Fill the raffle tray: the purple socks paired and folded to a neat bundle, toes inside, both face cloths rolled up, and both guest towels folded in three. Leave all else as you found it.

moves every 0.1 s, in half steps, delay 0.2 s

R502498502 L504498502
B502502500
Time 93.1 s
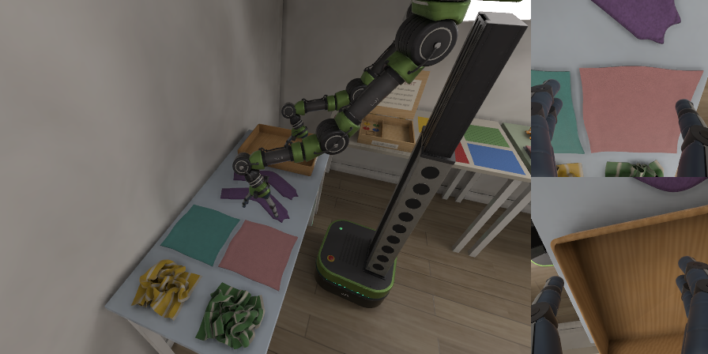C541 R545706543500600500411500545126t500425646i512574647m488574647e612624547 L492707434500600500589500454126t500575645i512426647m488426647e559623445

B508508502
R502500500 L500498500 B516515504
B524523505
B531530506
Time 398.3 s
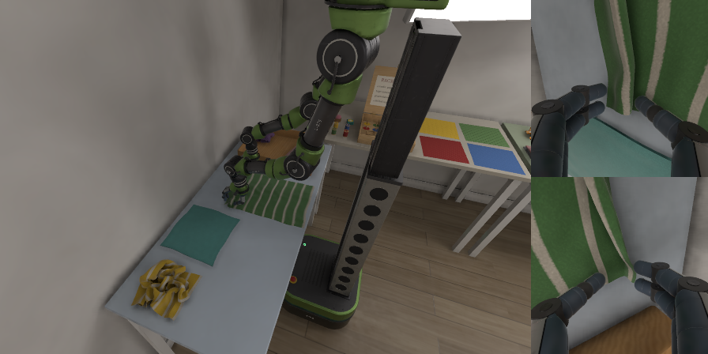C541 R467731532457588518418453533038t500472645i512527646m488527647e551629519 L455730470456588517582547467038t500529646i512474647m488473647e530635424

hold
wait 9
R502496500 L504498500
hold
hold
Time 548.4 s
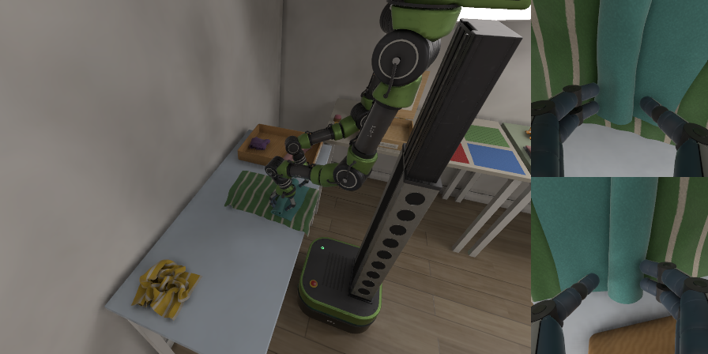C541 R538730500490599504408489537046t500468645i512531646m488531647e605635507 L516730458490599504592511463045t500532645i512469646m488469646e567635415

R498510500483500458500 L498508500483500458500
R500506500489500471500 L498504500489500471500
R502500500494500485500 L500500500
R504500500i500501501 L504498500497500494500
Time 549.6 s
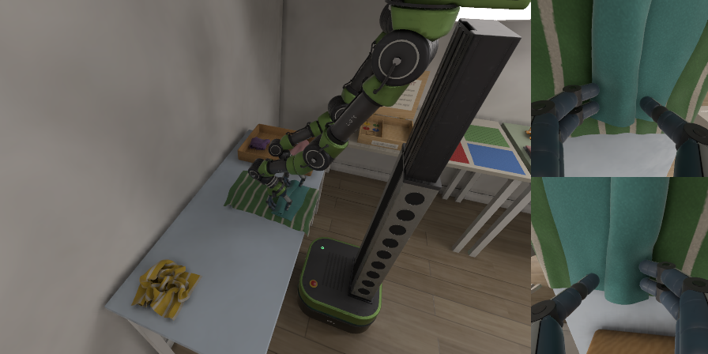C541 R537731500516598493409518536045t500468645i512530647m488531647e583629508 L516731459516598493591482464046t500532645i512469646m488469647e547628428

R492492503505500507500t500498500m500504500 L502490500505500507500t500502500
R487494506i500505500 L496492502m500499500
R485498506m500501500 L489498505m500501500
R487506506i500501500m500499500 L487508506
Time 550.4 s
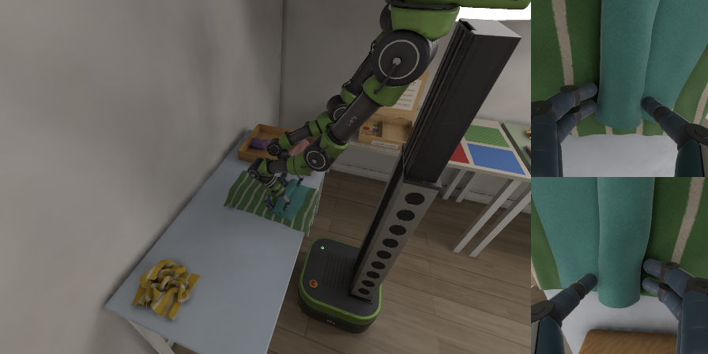C541 R534732501513599495408514537052t500466645i512535647m488534647e581628509 L514732459513599495592486463051t500534645i512467646m488466647e547628428

R531490488503500506500 L531490488503500506500
R527488491503500506500 L527488489503500506500
R521488492501500506500 L521488492501500506500
R517490494 L517490492
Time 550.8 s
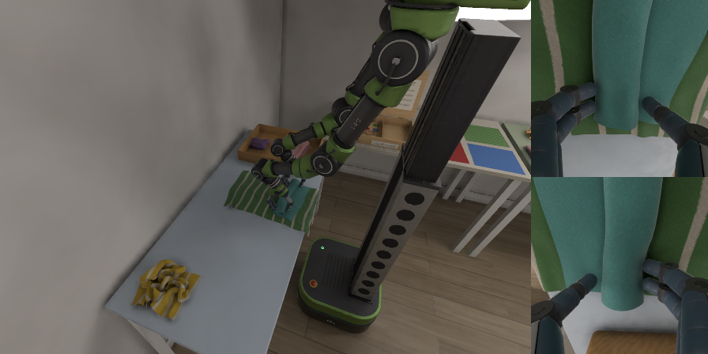C541 R538731500510599497408510537051t500465645i512534647m488534647e590632508 L518731458510599496592490463051t500534645i512466646m488466647e555632423

R517490494 L517490494
R519490494 L519490492
R521488492 L521488492
R525488491500500498500 L525488489
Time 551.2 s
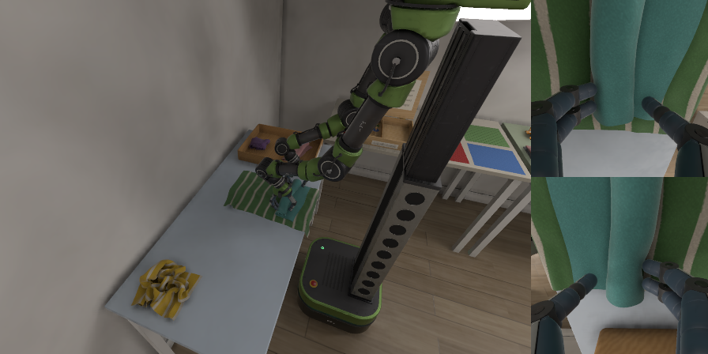C541 R541729499508600497408509537051t500466645i512534647m488534647e596633507 L520729457508600496593491463051t500534645i512466646m488466647e560634419

R525488491500500496500 L525488491502498500500
R525490491499500494500 L527490491502496502500
R525492491 L525492491502496504500
R523492489 L525494491502498504500
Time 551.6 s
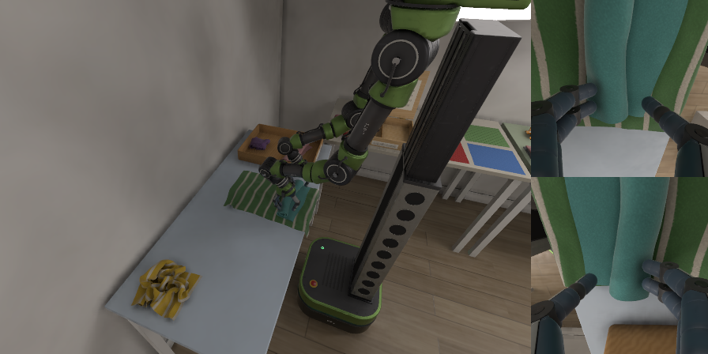C541 R545728497510599496408511537051t500466645i512534647m488534647e600634507 L524727455508600497593492464051t500534645i512466646m488466647e565635416

R519494492498500500500 L519494492502500504500
hold
hold
hold
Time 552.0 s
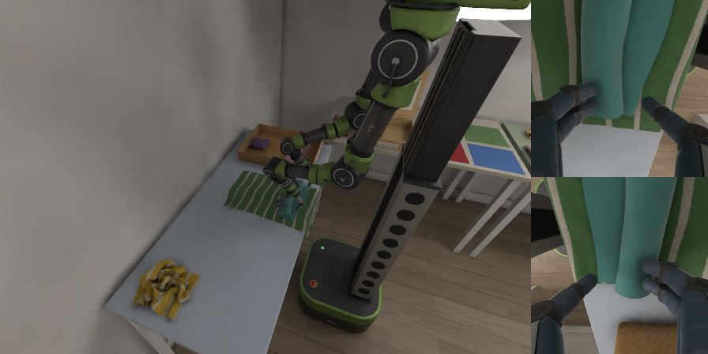C541 R548727496511599496408512537051t500466645i512534647m488534647e603635507 L528727454506600498593494465051t500534645i512466646m488466647e570636412

R502500500
L502500500
hold
hold
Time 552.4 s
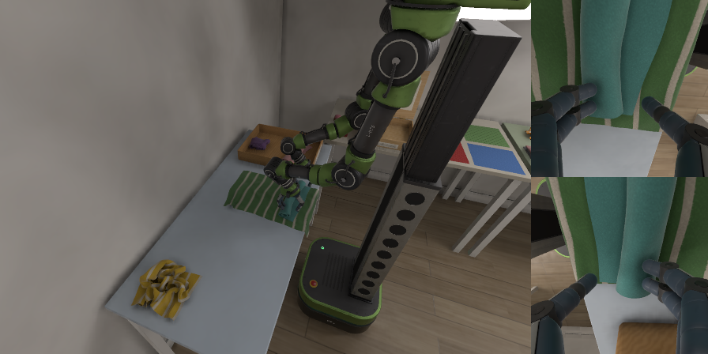C541 R548727496511599495408512537051t500466645i512534647m488534647e603635507 L528727454506600499593494465051t500534645i512466646m488466647e570636412

hold
L500500500
hold
L500500500
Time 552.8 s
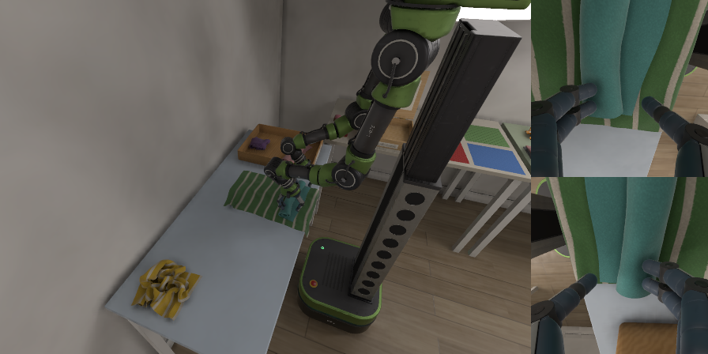C541 R548727496511599495408512537051t500466645i512534647m488534647e603635507 L528727454506600499593494465051t500534645i512466646m488466647e570636412

hold
hold
R500498500 L502500500
R498498502 L498500504 B498501500
R493500507 L493498507 B495502500
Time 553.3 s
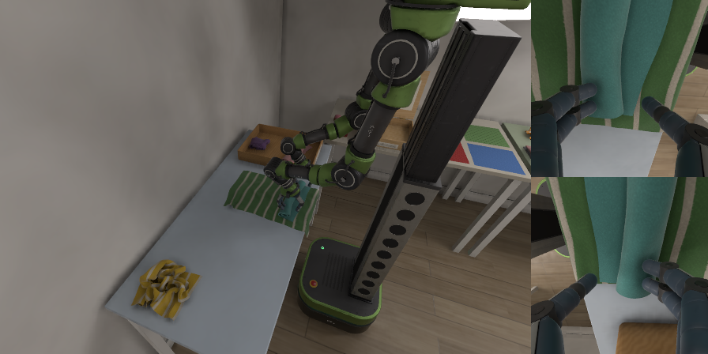C541 R548727496511599495408512537051t500466645i512534647m488534647e603635507 L528727454506600499593494465051t500534645i512466646m488466647e570636412

R487500512 L487498512 B492503500
R483498514 L485498514 B490503500
R480498516 L480498516 B488504500
R478498521 L476498521 B487504500
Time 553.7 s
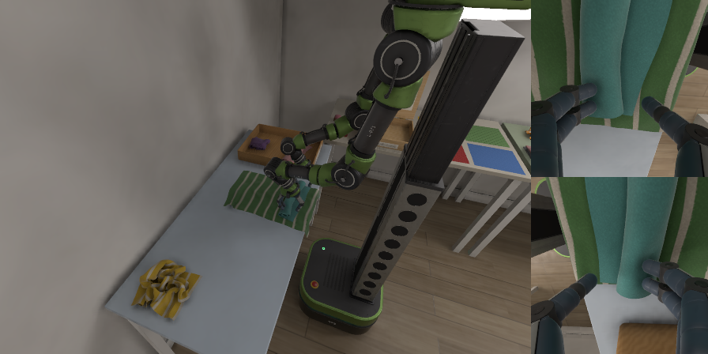C541 R548727495511599495408512537051t500466645i512534647m488534647e604635505 L528727454506600498593494465051t500534645i512466646m488466647e570635412

R474498523 L474500523 B486504500
R472498523 L472500523 B486504500
R474500523 L474500523 B487505500
R476500521 L476498521 B489504500
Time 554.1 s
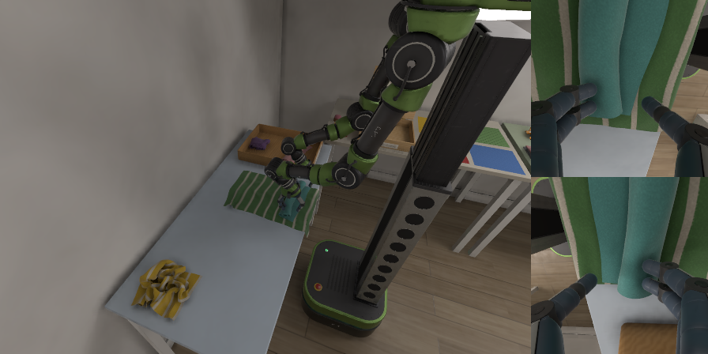C541 R549727495511599495408512537051t500465645i512534647m488534647e603634502 L529727453506600498593494465051t500534645i512466646m488466647e570634412

R480500516 L480498516 B491503501
R483498514 L485498514 B493502501
R491498511 L489498509 B495502500
R495498507
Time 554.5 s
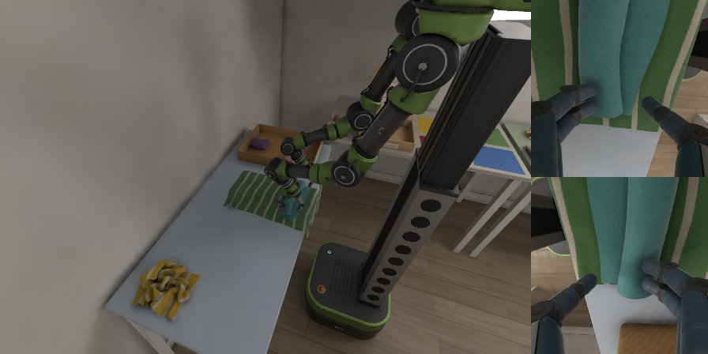C541 R548727495511599495408512537051t500466645i512534647m488534647e602632500 L528727454506600499593494465051t500534645i512466646m488466647e568633413

hold
hold
hold
hold
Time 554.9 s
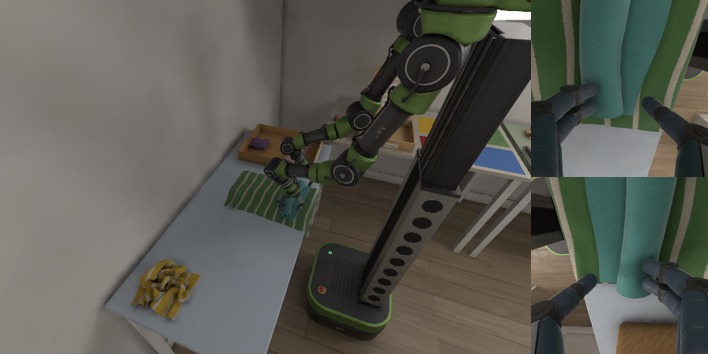C541 R548727496511599495408512537051t500466645i512534647m488534647e601632500 L528727454506600499593494465051t500534645i512466646m488466647e568632413

hold
R500498500t500505500i500494499m500495500 L500498500497502494500t500495500i500505500m500505499
R498498500500500498500 L498498502495504489500
R496498500500500496500t500505500i500494500m500495500 L494496505492504485500t500495500m500505500
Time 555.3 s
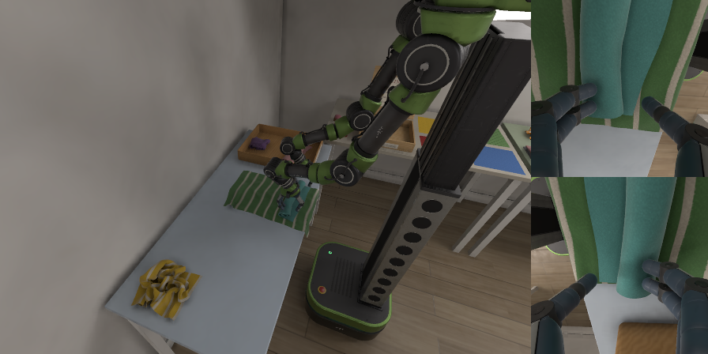C541 R548727496511599495408512537049t500466646i512533647m488533647e602632500 L528727454506600498593493464049t500533645i512467646m488467647e568632413

R496498502497500492500t500505500i500495500m500495500 L494496503494502487500t500495500i500504500m500504500
R494496503497500490500t500505500i500495500m500495500 L494496503495500489500t500495500i500504500m500504500
R494496503497500490500t500505500i500495500m500495500 L496496500495500489500t500495500i500504500m500504500
R496496500497500488500t500505500i500495500m500495500 L496496502495500489500t500495500i500504500m500504500
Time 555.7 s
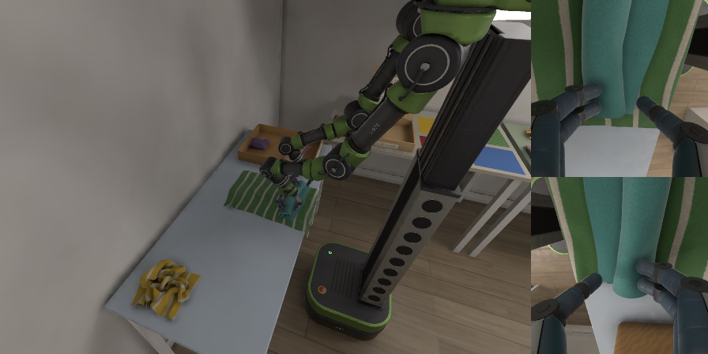C541 R547726496514599494408515537036t500473646i512526647m488526647e597630500 L527726454514599494592485463037t500527645i512473646m488473646e561629418

R496496500497500488500t500505500i500495500m500495500 L496496500497500488500t500495500i500504500m500504500
R494496503497500490500t500505500i500495500m500495500 L494496503497500492500t500495500i500504500m500504500
R494496503497500492500t500505500i500495500m500495500 L494496503497500494500t500495500i500504500m500504500
R494498503498500496500t500505500i500495500m500495500 L494498503t500495500i500504500m500504500
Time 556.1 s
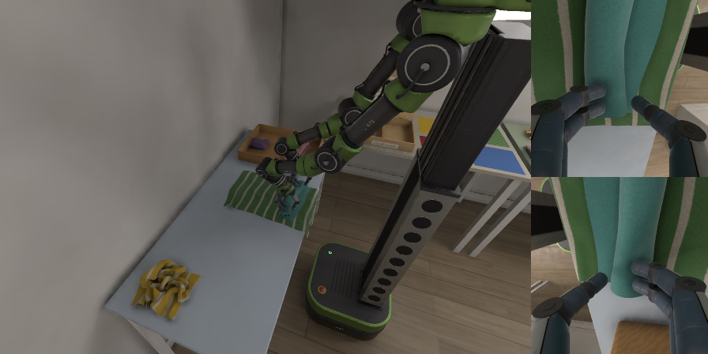C541 R546726496521598492409522536024t500479646i512520647m488520647e590627501 L526726455521598492591478464026t500521645i512477646m488477646e554625423

R494498503t500505500i500495500m500495500 L494498503t500495500i500504500m500504500
R496500502t500505500i500495500m500495500 L494498501t500495500i500504500m500504500
R496500502t500505500i500495500m500495500 L496498500t500495500i500504500m500504500
R494500503t500501500i500499500m500499500 L496500500i500504500m500504500
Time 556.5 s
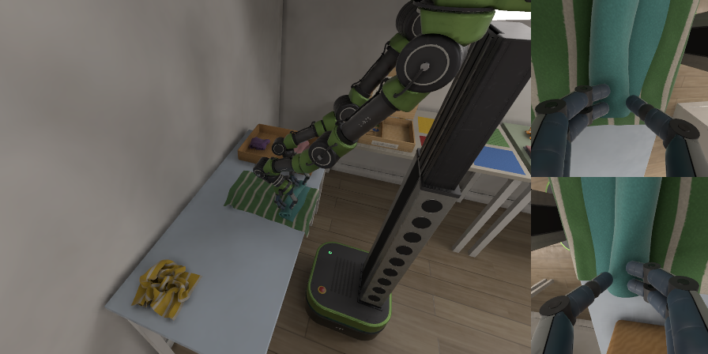C541 R545726497523597491410524536012t500485646i512515647m488515647e586625502 L524726455522597491590476464015t500515645i512482646m488482646e551623425

R494500503t500505498i500496499m500496499 L494500503i500504500m500504500
Rt500501500i500498500m500497500 Li500504500m500504500
R498500500500500502500t500505499i500496499m500496499 L498500500i500504500m500504500
R500504500505500511500t500509496i500493497m500493497 L502504500505500511500t500498499i500501500m500501500
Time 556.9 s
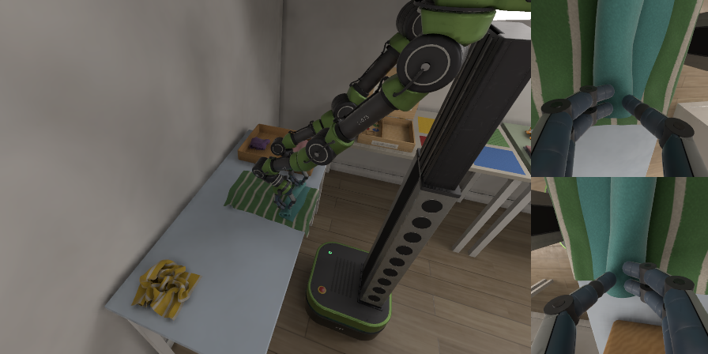C541 R544727497523597491410524536004t500489645i512511646m488511646e584624502 L523726456522597491590476464007t500511645i512487646m488487646e548620427

R504508498509500523500t500510496i500492497m500492497 L504508500509500523500t500492497i500504498m500504498
R510512497514500533500t500505498i500496499m500495499 L511512495514500533500t500487494i500508496m500508496
R513512494515500541500t500500501i500499500m500499500 L513512494516500538500t500488495i500508497m500508497
R512510497517500542500t500499501i500500501m500501500 L513510494517500540500t500494497
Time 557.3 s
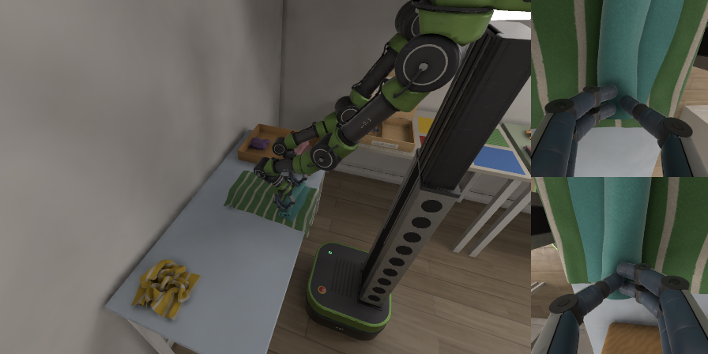C541 R543728498512599495408513537000t500496642i512506645m488505645e594629501 L523728456512599495592487463000t500504642i512492644m488492644e557627421

R510508497515500541500t500498501i500501500m500501500 L508508497515500541500t500497500i500502500m500503500
R504504500511500529500t500498501i500501501m500501501 L504504498512500531500t500499500i500501500m500501500
R502504500t500497502m500501501 Lt500500501i500500501m500500501
Ri500502501m500501501 Lt500501501i500499501m500499501
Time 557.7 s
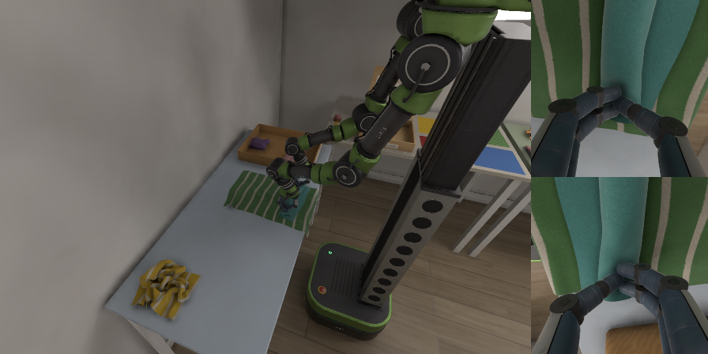C541 R544729497490599504408489537000t500495643i512506645m488507645e611634499 L524729456490599504592511463000t500502642i512493644m488493645e572634410

R500502500500500502500 Lt500502502i500499501
R502502500 Lt500502502
Lt500503502i500499501m500499501
L504500500
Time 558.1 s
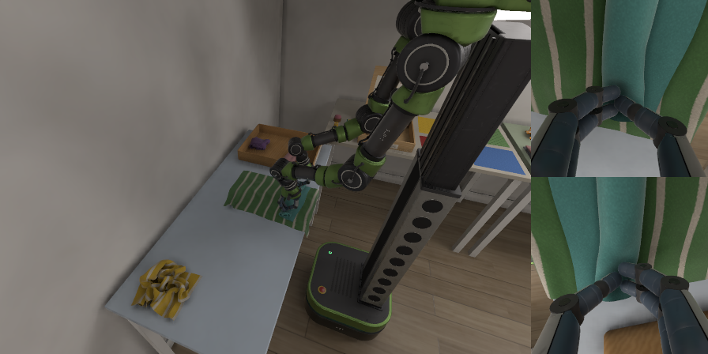C541 R544729497487599505408486537000t500494644i512507646m488508646e613635499 L523730456487599505592514463000t500503644i512492645m488492645e574634409

R502498500503500508500t500495502i500503501m500503501 L502498500503500508500t500505501i500497501m500497501
R500496500508500519500t500486502i500511501m500511501 L498494502508500519500t500515502i500489501m500489501
R500494500511500529500t500478502i500519501m500519501 L498490502511500529500t500524502i500481501m500481501
R502494500512500531500t500478500i500519500m500519499 L500490500512500531500t500523500i500481500m500481500
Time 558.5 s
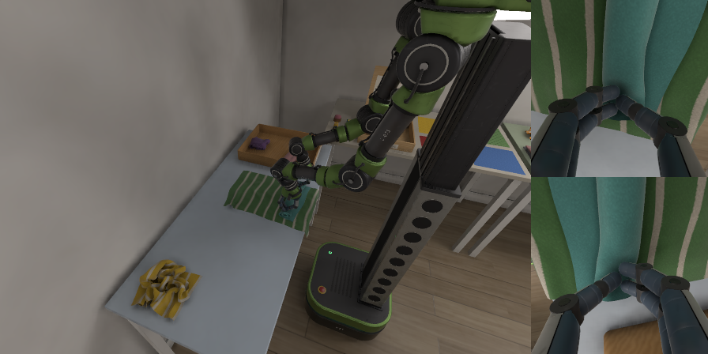C541 R543729497483598507409481536003t500491645i512511646m488511647e616635498 L523729456483598507591518464002t500508645i512489646m488489646e576635407

R502494500509500523500t500482500 L500492500509500523500t500519500i500487500
R498496500506500513500t500487499m500507500 L498494500506500513500t500513499
R496498500t500490499 L496496502
R494498503t500494500 L494498503t500499500
